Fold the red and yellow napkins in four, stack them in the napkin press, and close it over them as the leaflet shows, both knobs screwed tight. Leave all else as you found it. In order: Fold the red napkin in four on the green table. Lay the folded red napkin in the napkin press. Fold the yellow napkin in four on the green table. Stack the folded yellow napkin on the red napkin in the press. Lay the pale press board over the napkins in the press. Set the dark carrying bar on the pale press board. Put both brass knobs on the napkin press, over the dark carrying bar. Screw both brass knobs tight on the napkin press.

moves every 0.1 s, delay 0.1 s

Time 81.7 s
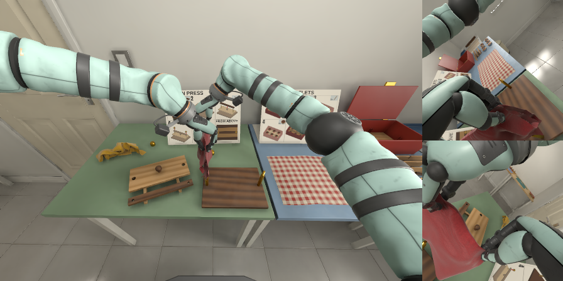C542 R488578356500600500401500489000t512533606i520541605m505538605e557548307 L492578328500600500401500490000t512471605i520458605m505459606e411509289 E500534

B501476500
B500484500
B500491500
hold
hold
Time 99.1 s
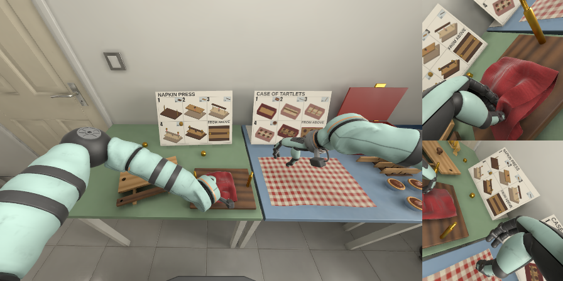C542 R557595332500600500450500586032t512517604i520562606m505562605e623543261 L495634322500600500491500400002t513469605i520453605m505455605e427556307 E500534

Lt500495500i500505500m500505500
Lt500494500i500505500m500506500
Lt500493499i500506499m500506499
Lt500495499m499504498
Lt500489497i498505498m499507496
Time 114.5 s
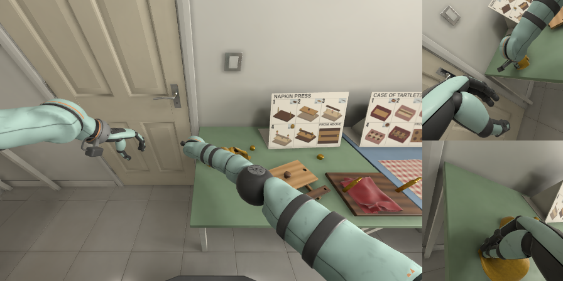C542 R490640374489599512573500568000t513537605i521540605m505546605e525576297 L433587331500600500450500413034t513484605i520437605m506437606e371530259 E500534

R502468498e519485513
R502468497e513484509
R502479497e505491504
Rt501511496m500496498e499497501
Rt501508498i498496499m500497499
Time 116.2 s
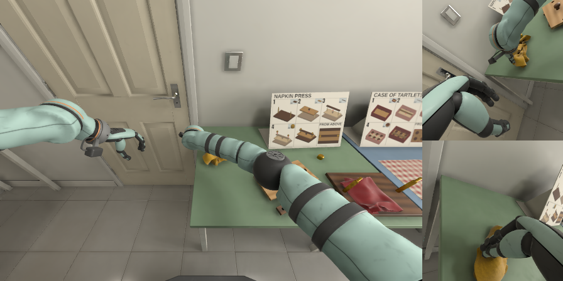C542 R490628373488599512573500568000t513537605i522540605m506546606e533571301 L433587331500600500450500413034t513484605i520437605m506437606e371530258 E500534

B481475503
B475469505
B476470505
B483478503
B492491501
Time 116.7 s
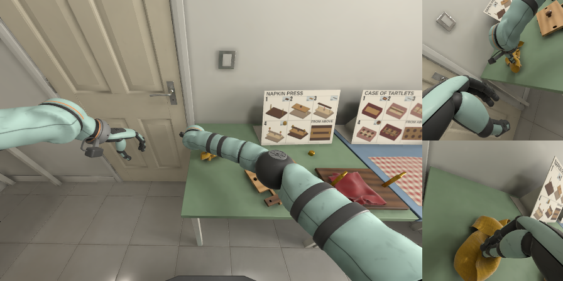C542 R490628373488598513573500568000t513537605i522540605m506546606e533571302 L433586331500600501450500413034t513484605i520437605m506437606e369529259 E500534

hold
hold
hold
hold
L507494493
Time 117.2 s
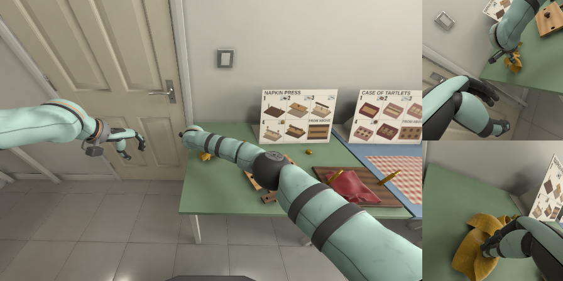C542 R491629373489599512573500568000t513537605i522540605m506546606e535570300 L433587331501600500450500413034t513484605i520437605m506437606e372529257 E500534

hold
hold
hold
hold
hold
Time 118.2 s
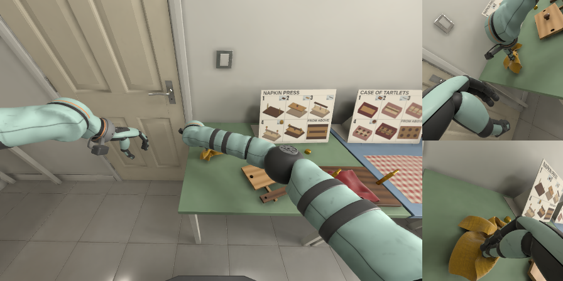C542 R493615368488598513573500568000t513537605i522540605m506546606e546564306 L437587334500600500450500413034t513484605i520437605m506437606e373530265 E500534

R510441477500496499500i497495498m500496498 L517501509500498497500
R509442479501493499500t501511496 L516501507500496494500
R507444483502489498500t501512496i497494498m499495498 L514502505500494490500
R506445486503484498500 L513504503499492487500
R505446489505478497500 L512506502499490483500
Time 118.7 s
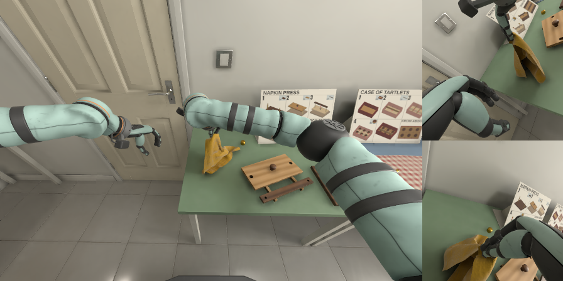C542 R497587358488598515565497576000t513538605i521541605m506547605e556551307 L445588338509600499455503411034t513484605i520437605m506437606e375531270 E500534

R505448491506474496500m500495498 L511507500499487480500
R504449492506472496500 L510507499498486478500
R503450494507471497500 L510507498498486477500
R503450494507471497500e516501497 L510508498498486477500
R503450494507471496500e513500497 L509509498498485477500
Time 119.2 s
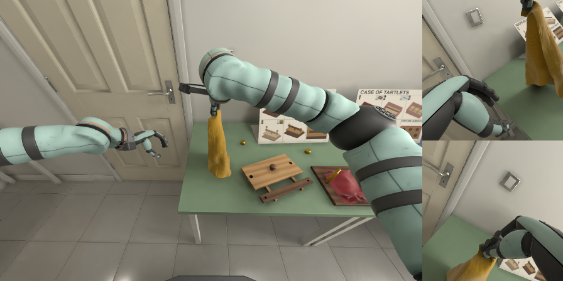C542 R498559354486597520521484596000t512537605i520539605m505546606e569543305 L452593339545589503481512403034t513484605i520437605m506437606e373538268 E500534

R504450495507470496500 L510509498498485477500
R504450494508470496500 L511509498499485477500
R504450494508470497500 L511509497499485476500
R503450494507471497500 L511509497498485476500
R503450494507471496500 L511509498498485477500
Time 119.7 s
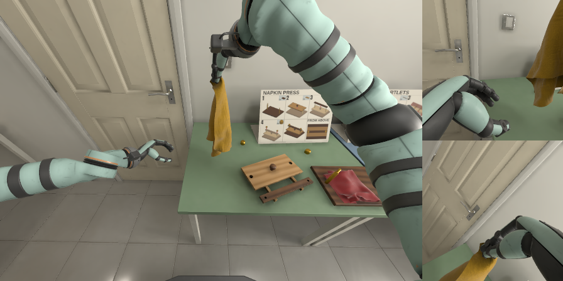C542 R499532352480595523465471589000t512537605i520539605m505546606e575540303 L458597339577562517514510401034t513484605i520437605m506437606e369559265 E500534

R503454495507472496500 L510509498499486478500
R502472496505483498500 L506505499500491486500
R502491497 L502501499
R502498499501499500500
L502499499500500500500
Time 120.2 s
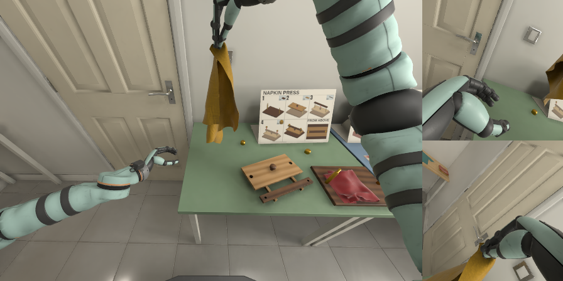C542 R500514350476594524434466567000t512537605i520539605m505547606e572534303 L462601339587537532534500406034t513484605i520437605m506437606e372582260 E500534

hold
hold
L500498499
hold
hold
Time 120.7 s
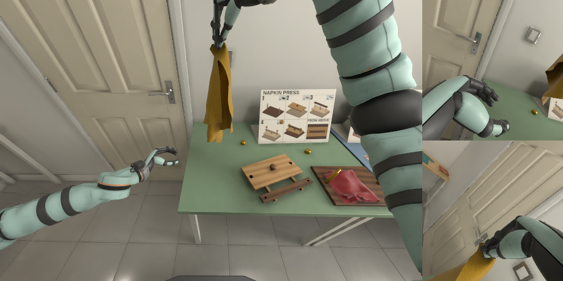C542 R500514350476594524434466566000t512537605i520539605m505547606e572534303 L462601339587537532534500406034t513484605i520437605m506437606e372582260 E500534

hold
hold
hold
hold
hold
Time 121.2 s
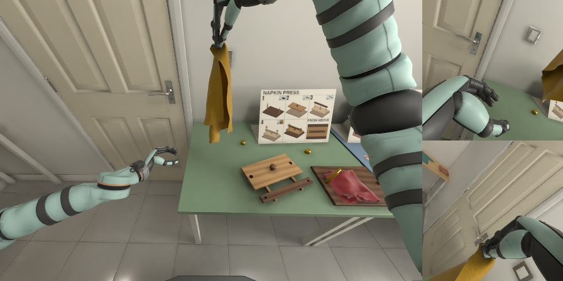C542 R500514350476594524434466566000t512537605i520539605m505547606e572534303 L462601339587537532534500406034t513484605i520437605m506437606e372582260 E500534

hold
hold
hold
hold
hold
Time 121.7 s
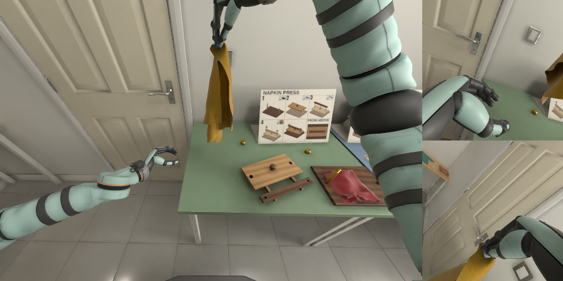C542 R500514350476594524434466566000t512537605i520539605m505547606e572534303 L462601339587537532534500406034t513484605i520437605m506437606e372582260 E500534

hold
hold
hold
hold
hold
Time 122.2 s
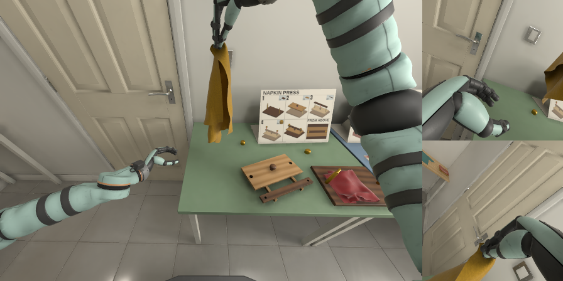C542 R500514350476594524434466566000t512537605i520539605m505547606e572534303 L462601339587537532534500406034t513484605i520437605m506437606e372582260 E500534

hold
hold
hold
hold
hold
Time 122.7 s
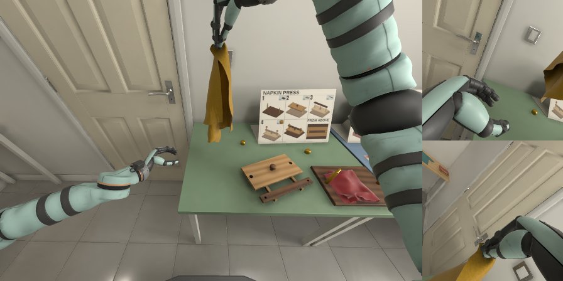C542 R500514350476594524434466566000t512537605i520539605m505547606e572534303 L462601339587537532534500406034t513484605i520437605m506437606e372582260 E500534

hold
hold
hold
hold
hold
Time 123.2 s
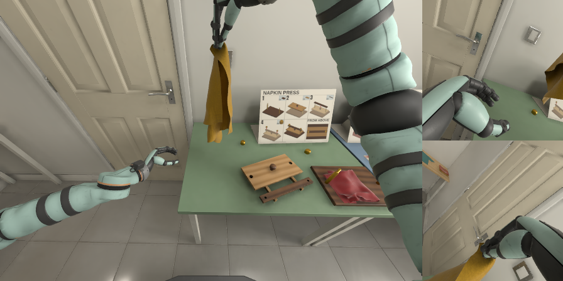C542 R500514350476594524434466566000t512537605i520539605m505547606e572534303 L462601339587537532534500406034t513484605i520437605m506437606e372582260 E500534

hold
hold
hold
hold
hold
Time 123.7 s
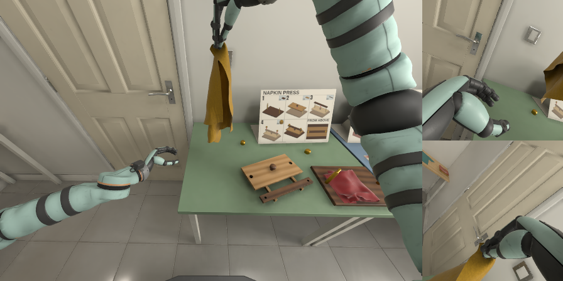C542 R500514350476594524434466566000t512537605i520539605m505547606e572534303 L462601339587537532534500406034t513484605i520437605m506437606e372582260 E500534

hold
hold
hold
L517504509501499499500
L533509520501498497500
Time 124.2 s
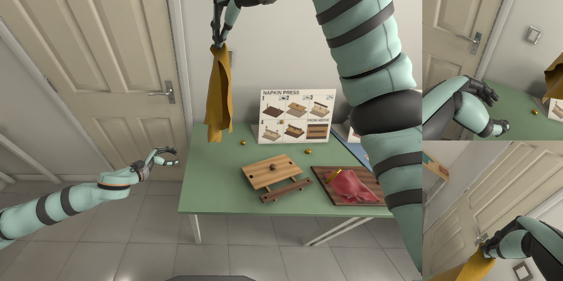C542 R500514350476594524434466566000t512537605i520539605m505547606e572534303 L462601339587537532534500406034t513484605i520437605m506437606e372582260 E500534

L539511524501497497500
L540512524501497497500
L539512523501497497500e546536517
L539511522502496497500e548532514
L538511522502496497500e548524514
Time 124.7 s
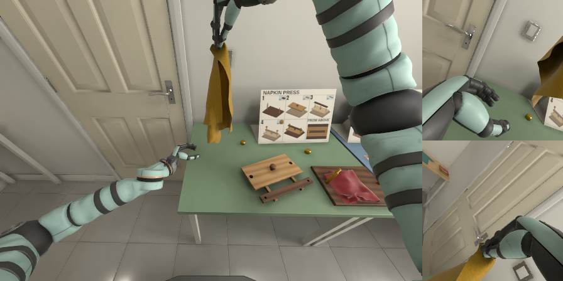C542 R500514350476594524434466566000t512537605i520539605m505547606e572534303 L484608353588531537539499408034t513484605i520437605m506437606e397603273 E500534

L536510521501497498500
L522506513
hold
hold
L500498499
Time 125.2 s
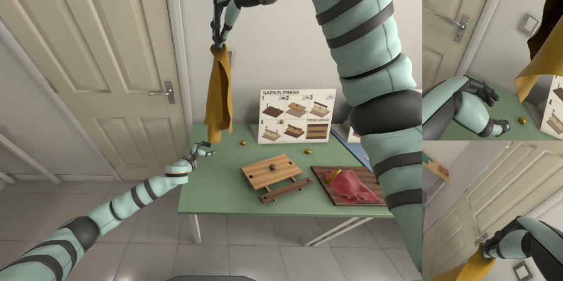C542 R500514350476594524434466566000t512537605i520539605m505547606e571534303 L495612361587528540542500409034t513484605i520437605m506437606e409608277 E500534

hold
L500499499
hold
hold
L500498499
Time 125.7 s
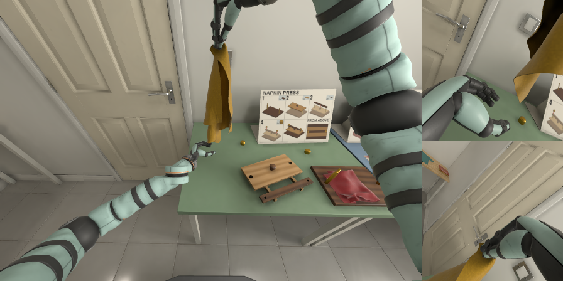C542 R500514350476594524434466566000t512537605i520539605m505547606e572534303 L495612361587528540542500409034t513484605i520437605m506437606e409608277 E500534

hold
hold
hold
hold
hold
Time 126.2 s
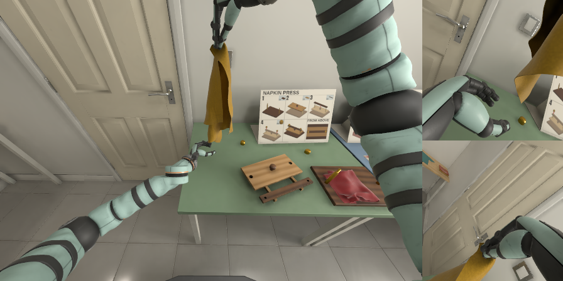C542 R500514350476594524434466566000t512537605i520539605m505547606e572534303 L495612361587528540542500409034t513484605i520437605m506437606e410608277 E500534

hold
hold
hold
hold
hold
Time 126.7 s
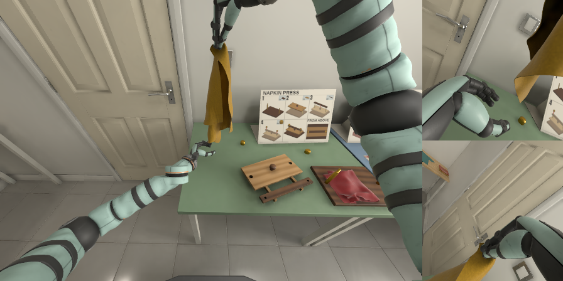C542 R500514350476594524434466566000t512537605i520539605m505547606e572534303 L496612361587528540542500409034t513484605i520437605m506437606e410608277 E500534

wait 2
L509493503
L517488507
L518486507
L514484505
L508481502
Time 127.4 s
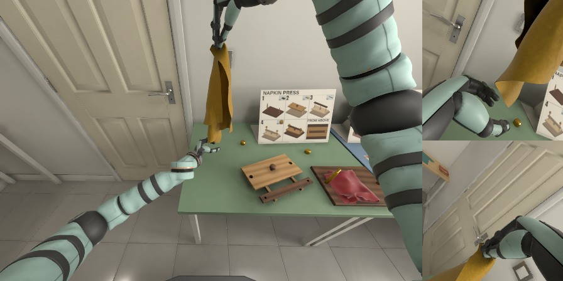C542 R500514350476594524434466566000t512537605i520539605m505547606e572534303 L502607364587528540542500409034t513484605i520437605m506437606e415606282 E500534

L502481500e500491509
L500488499e498494506
L500495499501500499500e500498502
L500498499
L500498499500500500500t500497500i500503500m500504500
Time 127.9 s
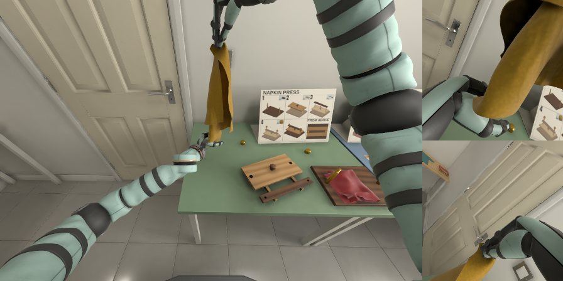C542 R500514350476594524434466566000t512537605i520539605m505547606e572534303 L503601364587528540542500409034t513484605i520437605m506437606e415604284 E500534

Lt500494500i500505500m500506500
Li500505500m500506500
Lt500495500i500505500m500506500
Lt500495500i500505500m500506500
Lt500496500i500505500m500506500
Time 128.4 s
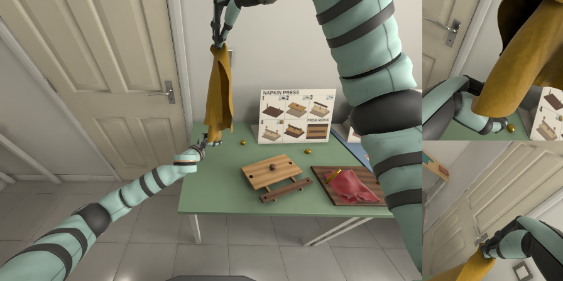C542 R500514350476594524434466566000t512537605i520539605m505547606e572534303 L503602365587528540542500409023t513478605i520443605m506444606e415603284 E500534

Lt500496500i500506500m500506500
Lt500495500i500506500m500506500
Lt500495500i500506500m500506500
Lt500495500i500506500m500506500
Lt500495500i500506500m500506499
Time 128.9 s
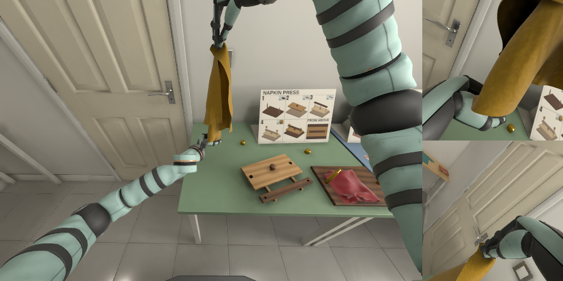C542 R500514350476594524434466566000t512537605i520539605m505547606e572534303 L503602365587528540542500409006t513471605i520452606m506454606e415604284 E500534

Lt499495499i500506499m500507499
Lt499495500i500507499m500506500
Lt500495500
Lt500493500i499504499
Lt500492497i498502499m499505497
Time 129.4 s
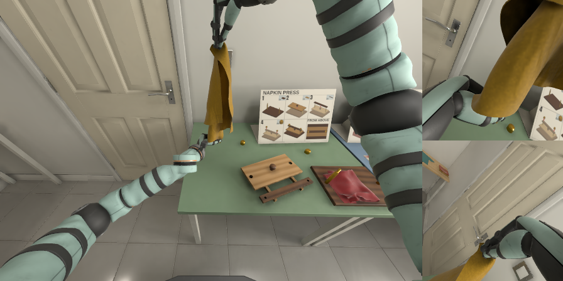C542 R500514350476594524434466566000t512537605i520539605m505547606e572534303 L503602365587528540542500409000t513469606i521459605m506459607e415604284 E500534

Lt501485495i497506498m498508495
Lt501479491i496509496m498511493
Lt502478491
hold
Li498509496
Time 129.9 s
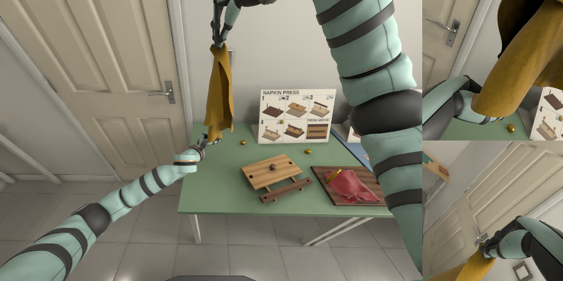C542 R500514350476594524434466566000t512537605i520539605m505547606e572534303 L503602365587528540542500409000t512466605i519459605m504460606e415604284 E500534

hold
hold
hold
hold
hold
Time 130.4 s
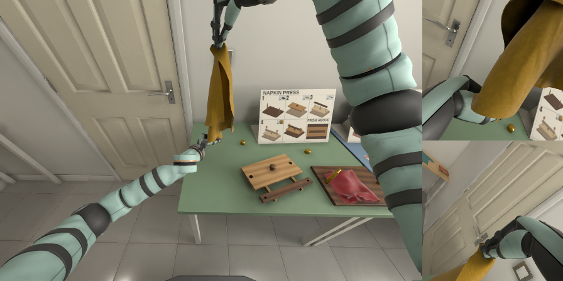C542 R500514350476594524434466566000t512537605i520539605m505547606e572534303 L503602365587528540542500409000t512466605i520460605m504460606e415604284 E500534

L500498499
hold
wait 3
R507509494499499499500 L488494491504508510500
R515520489498498498500 L477489483508517520500
R517523487498497497500e519521498 L473488480509520523500
